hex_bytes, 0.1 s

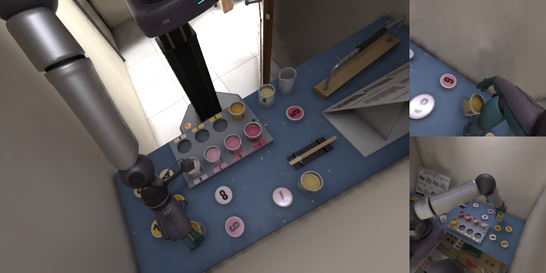R -190 589 19, 0 100 1, 41 1 -91, 87, tips 15 -5 125, 24 98 126, 7 98 125, -10 40 66, -21 39 60. Base. Camera 697, -23 88 41, 97 25 0

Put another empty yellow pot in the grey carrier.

7E28217FE800800800171800800800800800800800800800800800800800800800800800800
